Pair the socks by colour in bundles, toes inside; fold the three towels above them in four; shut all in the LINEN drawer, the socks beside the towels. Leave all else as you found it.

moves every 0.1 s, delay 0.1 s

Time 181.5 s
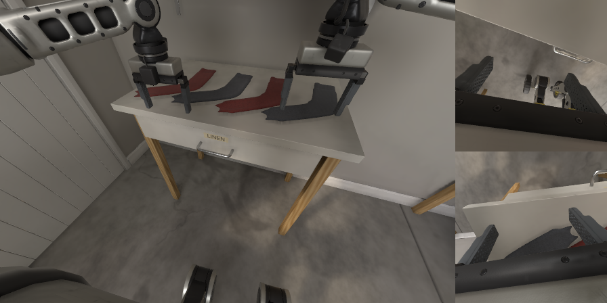C545 R550551337500600500402500522110e596508283 L460563358500600500598500478110e408518309 E513545

hold
E498490
E494465
E489431
E484401
E481383
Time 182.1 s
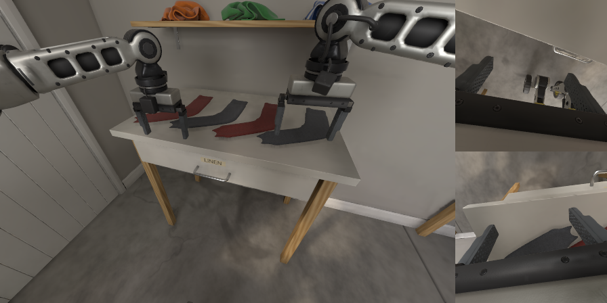C535 R547555337500600500402500519110e595511284 L457566355500600500598500481110e406521304 E511535

E481383
E484401
E490434
hold
hold
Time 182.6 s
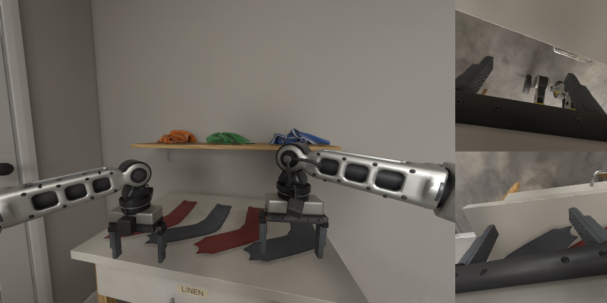C504 R537565339500600500401500510110e590521291 L446576349500600500599500490110e400531294 E506505

hold
hold
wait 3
E499510
E497534
E494566
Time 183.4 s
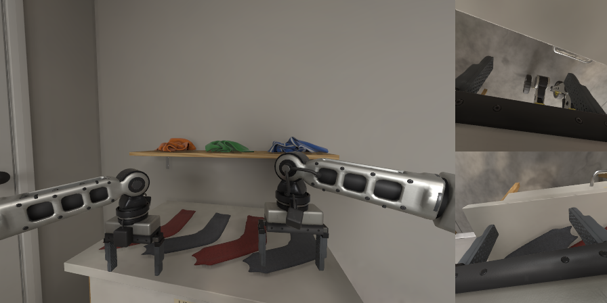C503 R537565339500600500400500510110e589521291 L446577348500600500600500490110e400531294 E506503

E491599
E488624
E487639
E487641
E488630
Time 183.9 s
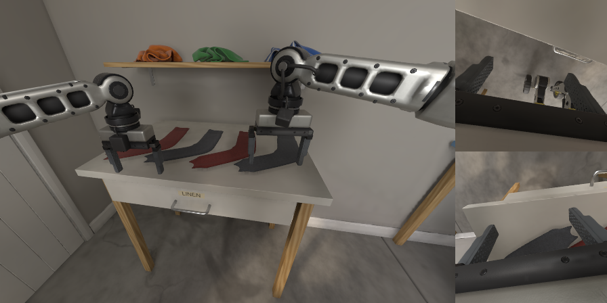C534 R532555342500600500400500505110e586511296 L440566347500600500600500495110e397521290 E503534

E490607
E493574
hold
hold
hold
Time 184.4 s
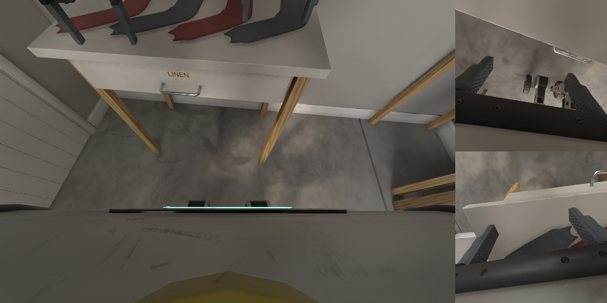C565 R526547350500600500400500501110e583503307 L435558350500600500600500500110e394513292 E500565

hold
hold
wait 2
R510503501506500500460 L506498489501507499460
R520505503511500500460 L512495478503515499460
R525505502513500500460 L514493474503517499462
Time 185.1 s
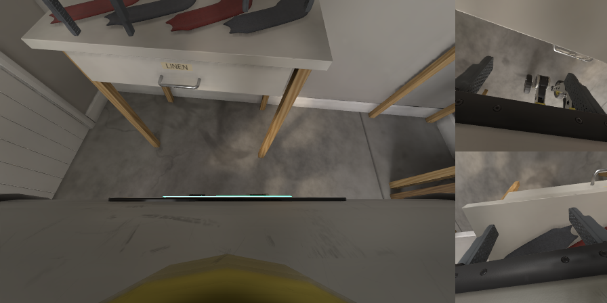C566 R528547350500600504400500500108e586503306 L436558348501600500600499496099e393513291 E500566

R524505503513500500483 L513495474502517499500
R524505503513500500500 L513495474503517499500
R523505503513500500500 L514494474503517499500
R523505503513500500500 L514494475502517499500
R524505502513500500500 L513495475502516498500
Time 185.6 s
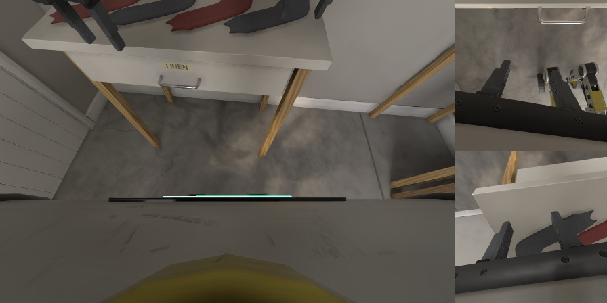C566 R541550352500596529400500500060e602505298 L443554334503600506593499463061e388513284 E500566

R524504502513500500500 L513495474502516498500
R523504502513500500500 L514495474502517499500e496497493
R523505503513500500500 L514495475503517499500e496495492
R522504502512500500500 L513495476502516499500
R513502501507500500500 L508497485501509499500
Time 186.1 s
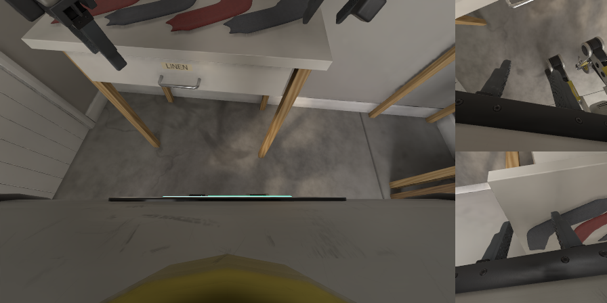C566 R554552353500585552400500500060e615510286 L451551320508599510576500435061e385512280 E500566

R504501500
hold
R500500500
hold
L500500500500501500500 B500500507
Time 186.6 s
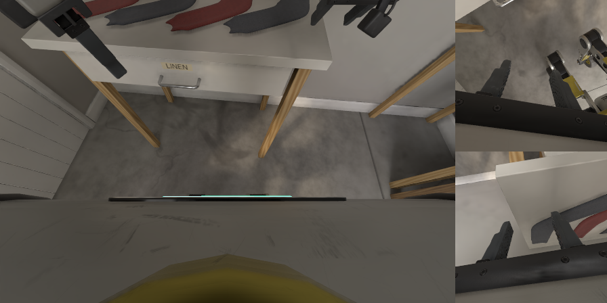C566 R558553353500582557400500500060e618512283 L453550316510599510571500430061e384512279 E500566

B500500518
L499500500500500500500 B500500531
R499500500 B500500543
L499500500 B500500554
R499500501 B500500562
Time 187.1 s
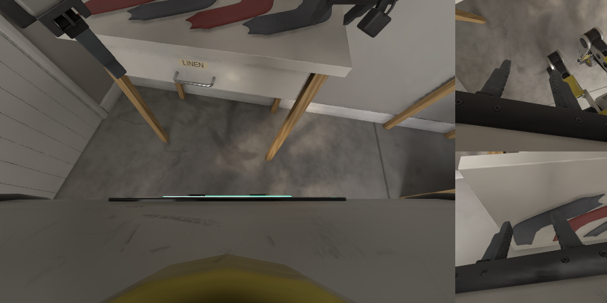C566 R557553353500582557400500500060e619512280 L452550316510599510570500429061e385512281 E500566

B500500568
B500500572
B500500574
L500500499 B500500573
B500500570
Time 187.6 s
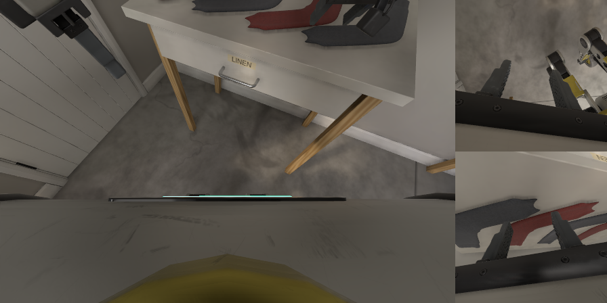C566 R557553354500582557400500500060e619512280 L452551316510599510570500429061e386512282 E500566

B500500565
B500500558
B500500548
B500500537
B500500526
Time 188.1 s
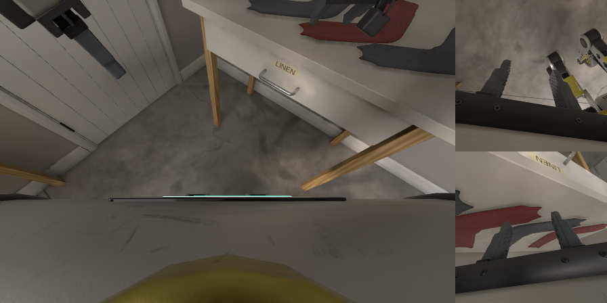C566 R557553354500582557400500500060e619512282 L452550316510599510570500429061e385512280 E500566

R501500499 L501500501 B500500513
B503500503
B513500500
B525500500
B537500501
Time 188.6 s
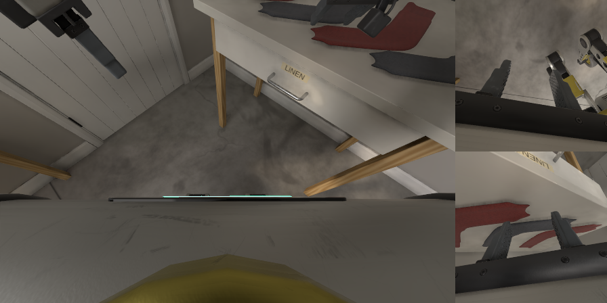C566 R558553354500582557400500500060e618512282 L453550316510599510571500429061e384512278 E500566

B547500502
L500500501 B555500502
B560500502
B562500501
B562500501
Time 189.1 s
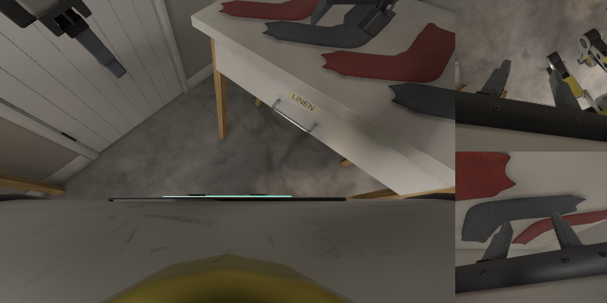C566 R558553353500582557400500500060e618512279 L453550316510599510570500429061e384512276 E500566

B560500502
B554500502
B547500501
B538500501
B527500501
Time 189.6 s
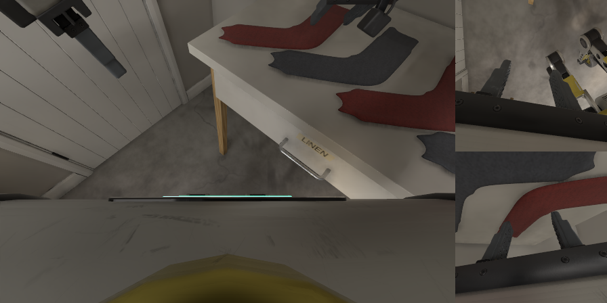C566 R558553353500582557400500500060e618512281 L453550316510599510570500429061e384512277 E500566

B514500500
hold
B500500500
B501500501
B503500500
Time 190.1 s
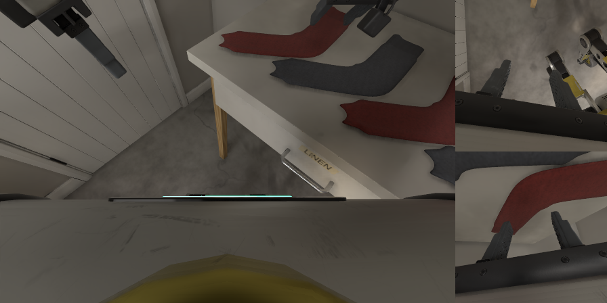C566 R558553354500582557400500500060e618512283 L453550316510599510570500429061e384512279 E500566

B505500500
B506500500
B506500500
B507500500
B507500500
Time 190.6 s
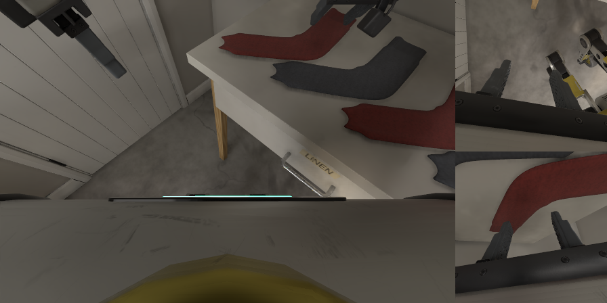C566 R558553353500582557400500500060e618512283 L453550316510599510570500429061e384512279 E500566

B508500500
B509500501
B509500501
B510500500
B510500500
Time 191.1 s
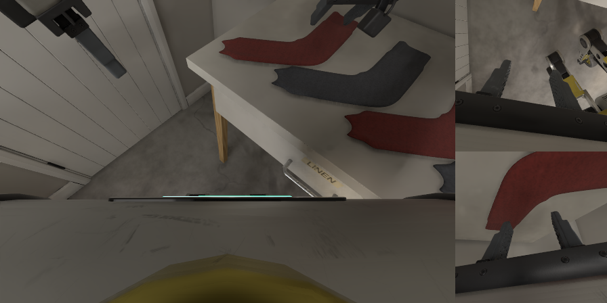C566 R558553353500582557400500500060e618512282 L453550316510599510570500429061e384512278 E500566

B510500500
B510500500
B511500500
B511500501
B510500501
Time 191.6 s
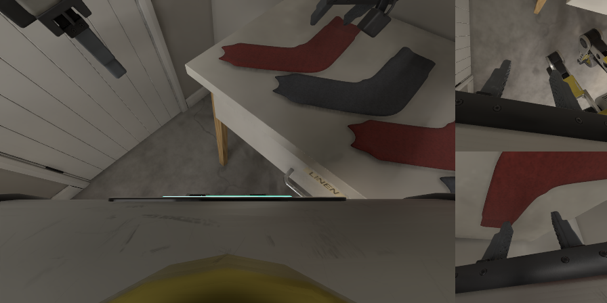C566 R558553353500582557400500500060e618512282 L453550316510599510571500429061e384512278 E500566

B510500500
B510500500
B509500500
B508500500
B508500500
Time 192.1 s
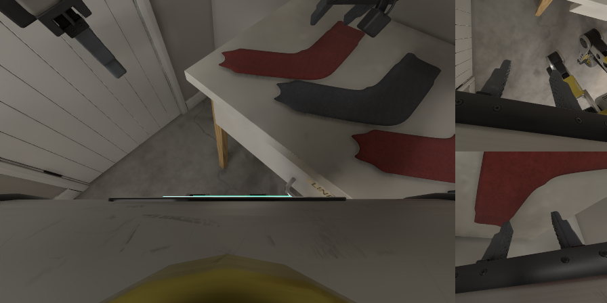C566 R558553353500582557400500500060e618512282 L453550316510599510570500429061e384512278 E500566

B508500500
B507500500
B506500500
B505500501
B504500501
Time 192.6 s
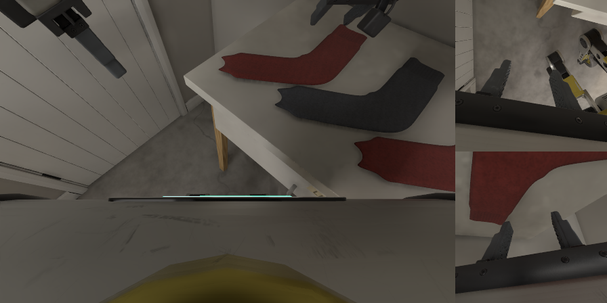C566 R558553353500582557400500500060e618512283 L453550316510599510570500429061e384512279 E500566

B503500500
hold
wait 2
B501500500
B502500500
B503500500
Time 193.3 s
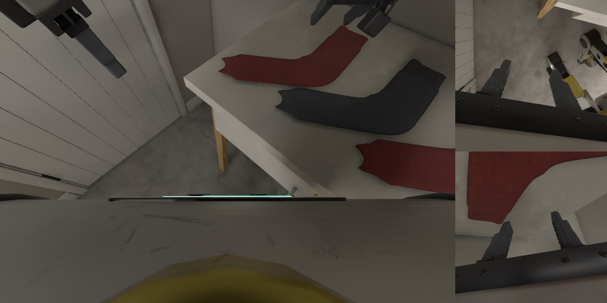C566 R558553353500582557400500500060e618512283 L453550316510599510570500429061e384512279 E500566

B504500500
B505500500
B505500500
B504500500
B504500500
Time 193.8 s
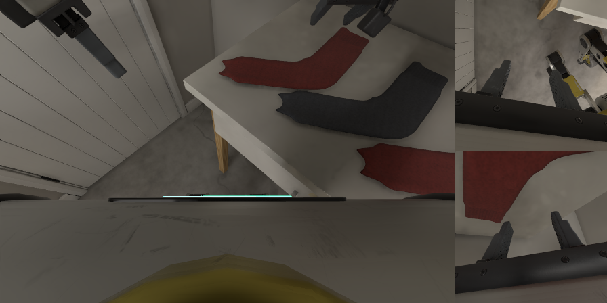C566 R558553353500582557400500500060e618512283 L453550316510599510570500429061e384512279 E500566

B505500500
B505500501
B504500501
B503500500
B502500500
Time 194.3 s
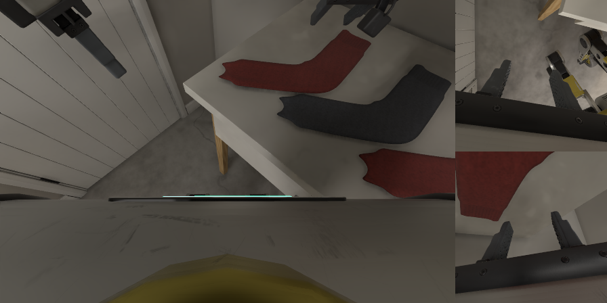C566 R558553353500582557400500500060e618512283 L453550316510599510570500429061e384512279 E500566

B502500500
B500500500
hold
hold
hold
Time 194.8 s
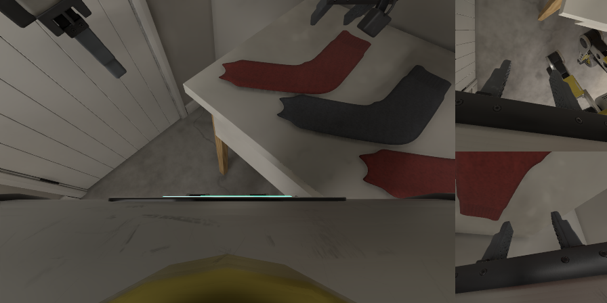C566 R558553354500582557400500500060e618512283 L453550316510599510570500429061e384512279 E500566

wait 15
B498500501
B497500500
B500500500
hold
hold
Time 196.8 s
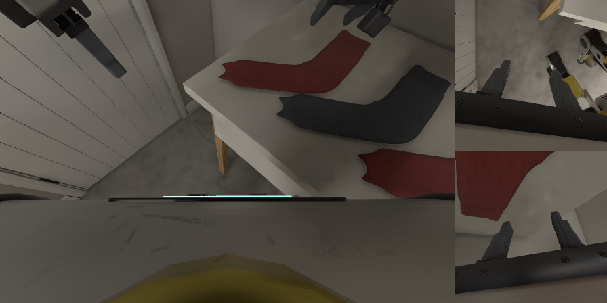C566 R558553354500582557400500500060e618512283 L453550316510599510570500429061e384512279 E500566

hold
B500500504
B500500507
B500500509
B500500497 E500493
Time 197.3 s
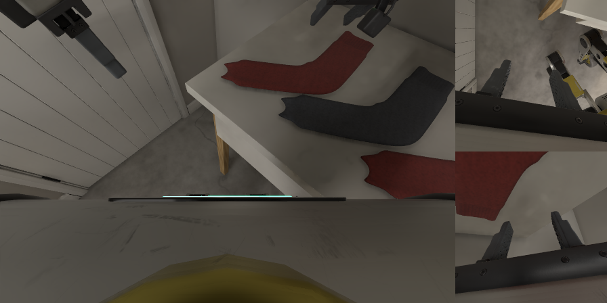C566 R558553354500582557400500500060e618512283 L453550316510599510570500429061e385512280 E500566

R502501500 L501500502 E500471
R503501499 L503500501 E500441
R501500500 L501500500 E500419
R499500501 L499500500 E500415
R498500501 L499500499 E500434
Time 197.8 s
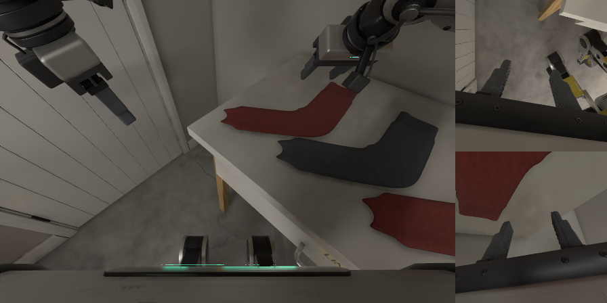C551 R558556350500582557400500500060e619516279 L453554313510599510571500429061e385515276 E500552

hold
L500500500
hold
hold
hold
hold
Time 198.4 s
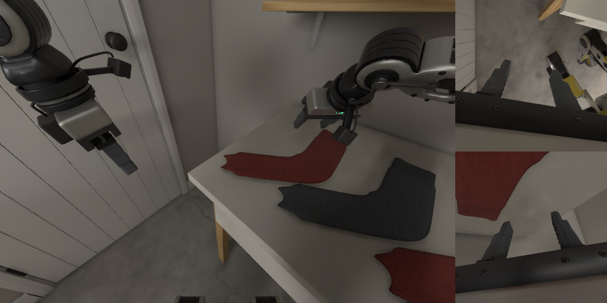C541 R557559348500582557400500500060e618518278 L452557310510599510571500429061e384518273 E500541

hold
B496500500
B487500500
B479500500
B480500500
B491500499
B499500493
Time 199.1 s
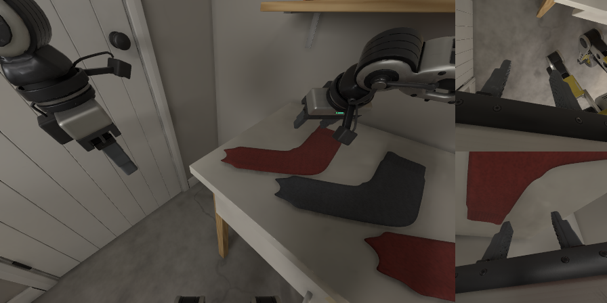C541 R557559348500582557400500500060e618519278 L452557310510599510571500429061e384518273 E500541

B502500482
B501500469
R501500499 B500500459
L501500501 B500500450
B500500441
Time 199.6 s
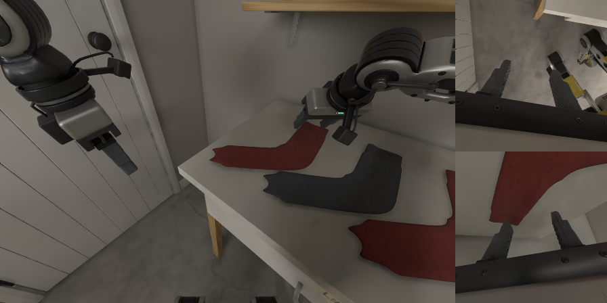C541 R557559348500582557400500500060e618519277 L452557310510599510571500429061e384518273 E500541

R501500500 B500500434
B500500430
B500500426
B500500424
B500500424
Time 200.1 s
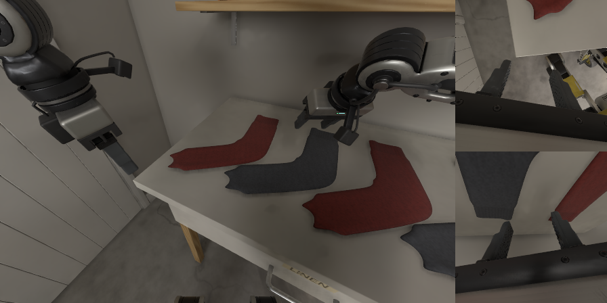C541 R558559348500582557400500500060e618519277 L453557311510599510571500429061e384518273 E500541

B500500426
B499500430
B499500435
B500500442
L500500500 B501500450
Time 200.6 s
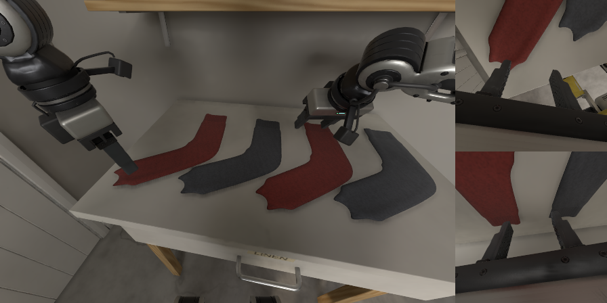C541 R558559348499582557400499500060e618519277 L453557311510599510571500429061e384518273 E500541

B500500460
R499500500 B500500471
B500500482
R499500501 L499500500 B500500492
R499500501
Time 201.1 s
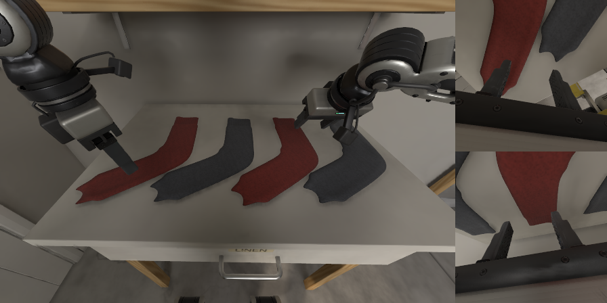C541 R558559348499582557400499500060e618519277 L453557310510599510571500429061e384518273 E500541

hold
hold
hold
R499502506500500500490 L517502500500502500490
R497503512 L533504500500503500500
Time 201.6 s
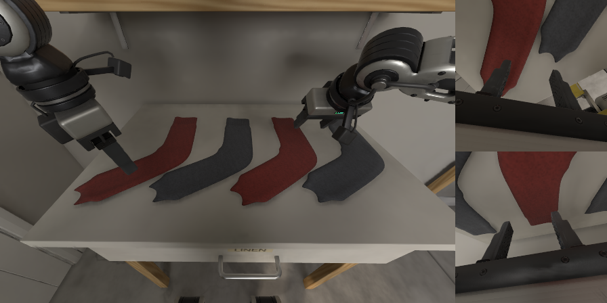C541 R557559348500582557400500500060e618519278 L453557310510599510571500429061e384518273 E500541

R497505515 L539505500500504499500
R497504515 L538505500501504499500
R497504514 L539505500501503499500
R497504514 L539505500500503499500e529491524
R497504514 L538505500500504499500
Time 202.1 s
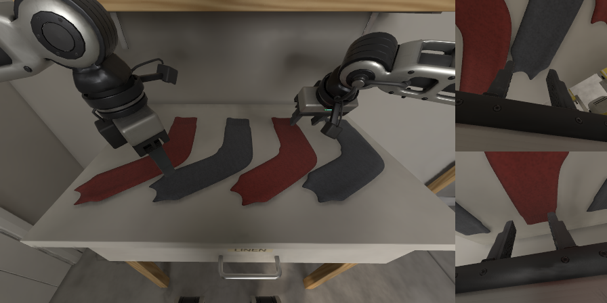C541 R556561356500582557400500500050e614519282 L473559310511599510566500425051e397515288 E500541

R497504515 L538504500501504499500
R497504515 L539505499501504499500
R496503514501501500500 L539505499500504499500
R497504514 L538504500500504499500
R497504514 L538504500501504499500
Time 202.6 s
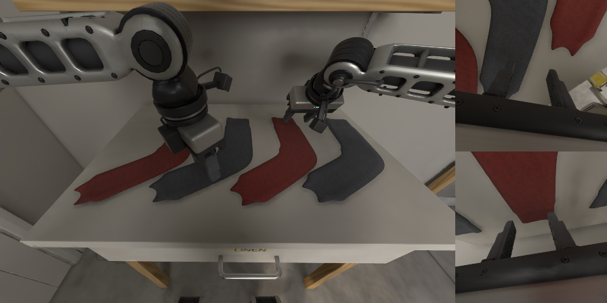C541 R554564364500582557400500501050e610520287 L494562310513599509560500420051e415512300 E500541

R497504514 L539505500501503499500e535496511
R497504514 L536506500501503499500
R498507511 L525508500
R499509507 L513512500500501500500
R500510506 L507514500
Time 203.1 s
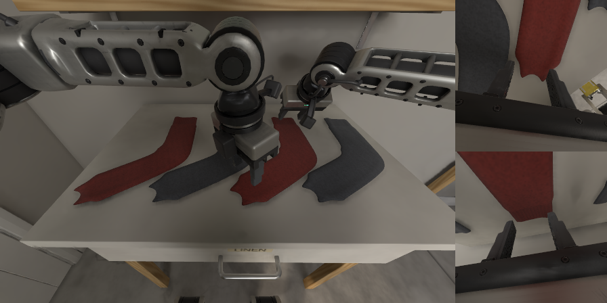C541 R552566371500582557400500501050e606521291 L513565310514598510555500417051e433512306 E500541

R500511506 L507514500
R500511505 L507514500
R500510505 L507513500
R500506503 L504508500
R500502501
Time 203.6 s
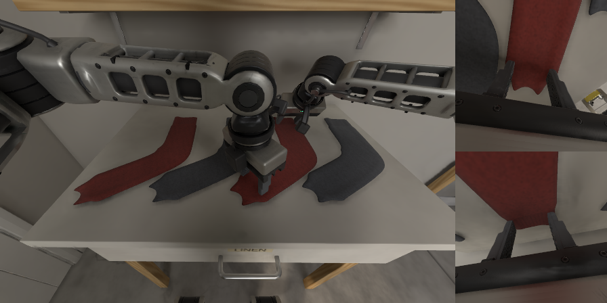C541 R552572374500582557400500501050e604524293 L517573310514599510555500417051e437516307 E500541

hold
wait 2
R500501501 L500501500
R500503502 L500502500
R500503502 L500502500
R500503502 L501502500
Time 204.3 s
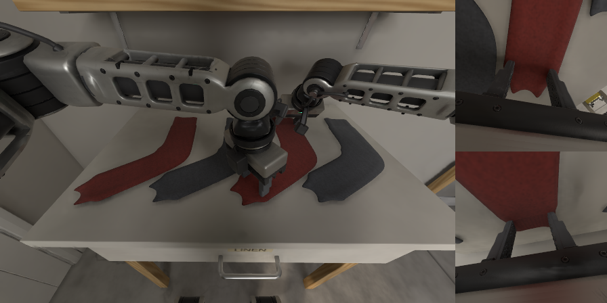C541 R552573375500582558400500501050e604524293 L518574310514598510555500417051e438516308 E500541

R500503502
R500503502 L500501501
R500502501 L500501501
R500502501
L500501500
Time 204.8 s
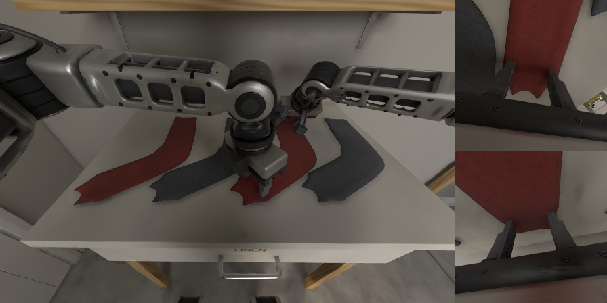C541 R552574376500582558400500501050e604525294 L518575310514598510555500417051e438517308 E500541

hold
hold
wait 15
L500502500
hold
hold
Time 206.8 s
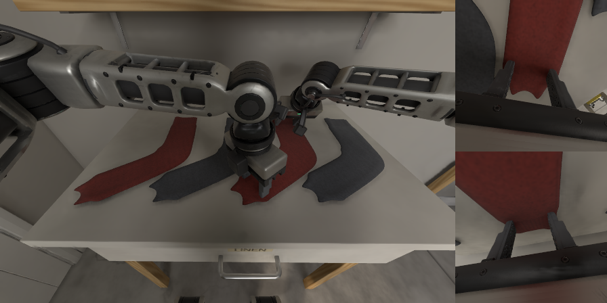C541 R552574376500582558400500501050e604525294 L518575310514598510555500417051e438517308 E500541

L501501501
L501502501
L500502500
L500502500
hold
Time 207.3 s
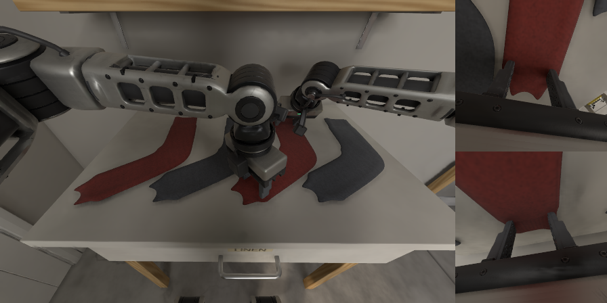C541 R552574376500582558400500501050e604525294 L518576310514598510555500416051e438517308 E500541

L500503500
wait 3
R500502500499500500495 L500503500500500500495
R500503501
R500503501500500500495 L500503500500500500495
hold
R500503500499500500495 L500503501499500500495
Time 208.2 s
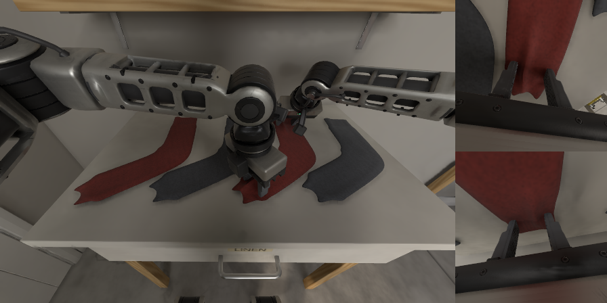C541 R552574376500582558400500501040e604525294 L518576310515598510555500416043e438518308 E500541

R500504501
R500504501500500500495 L500503500500500500495
hold
R501504500499500500495 L500503500500500500495
hold
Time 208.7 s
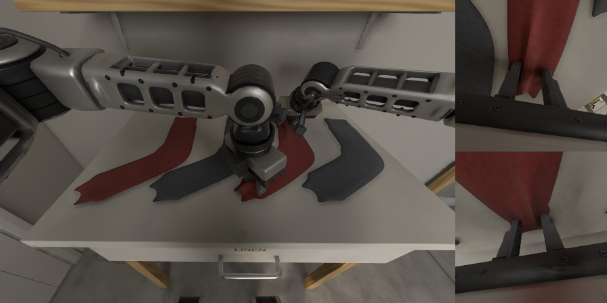C541 R552574377500581558400500501030e603525294 L518576311515598510555500416033e438518308 E500541

R501505501499500500495 L500503500500500501495
hold
R500505500499501500495 L500503500499500500495
hold
R500505500499500500495 L500503501500500500495
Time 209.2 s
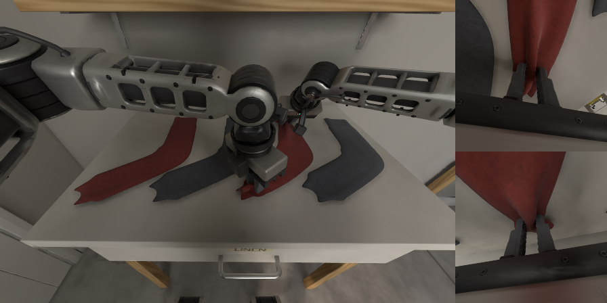C541 R552574377500582558400500501016e603525294 L518576310515598510555500416019e438518308 E500541

L500504501
R501506501499500500497 L500504500500500500496
hold
R500505500499500500497 L499503500499500500497
hold
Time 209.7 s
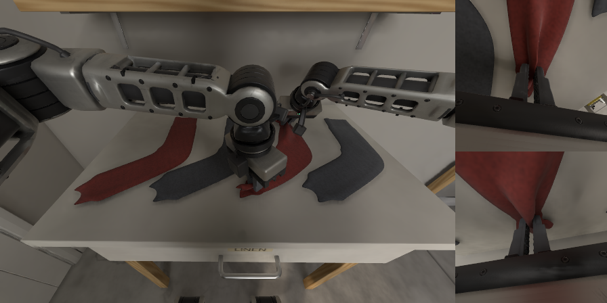C541 R552575377500582558400500501008e603525295 L518576311515598510555500416010e438518308 E500541

R500506500 L500504500500500501497
hold
hold
L500504500499500500500
hold
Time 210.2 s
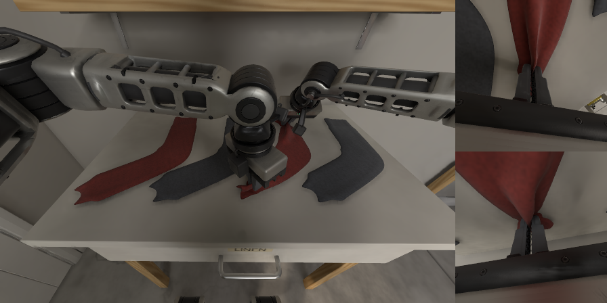C541 R552575377500581558400500501004e603525295 L518576311515598510555501416004e438518308 E500541

L500504500499500500505
hold
hold
hold
hold
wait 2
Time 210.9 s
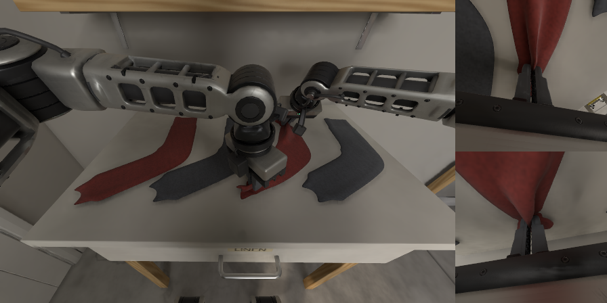C541 R552574377500581558400500501004e603525295 L518576311515598510555500416005e438518308 E500541

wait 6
R500495498500500500500 L500492498
R500484495501500499500 L500481496
R501474494503500499500 L500474494
R500473493503500500500 L499473494
R499474493503500500500 L498474493
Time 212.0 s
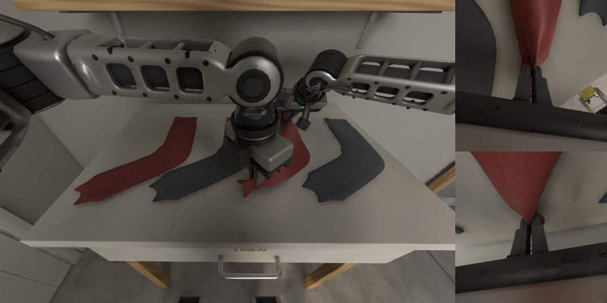C541 R553567375501580560400501501004e605522293 L518567308515598509555500416005e438514307 E500541

R498475492503500500500 L498476491
R497476491503500500500 L498476491
R497476491503501500500 L497476491
R497476491503501500500 L497476491e499484494
R498478492503500500500 L498478491
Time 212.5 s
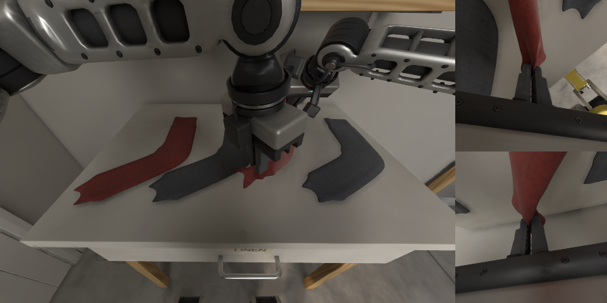C541 R551553370501576565400500501004e607517290 L517553304515598509555500416005e437508305 E500541

R499487495 L499487494
hold
hold
L500500500
hold
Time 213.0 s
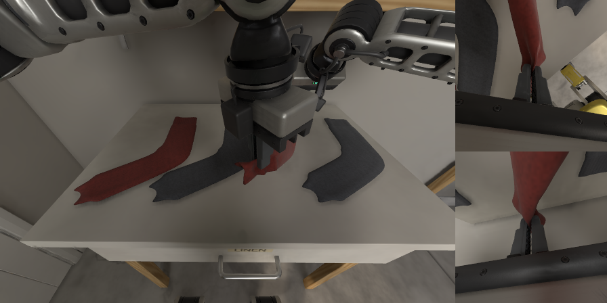C541 R551548368501575566400500501004e607515289 L516549302515599509555500416005e437504303 E500541

hold
R500500500
hold
hold
hold
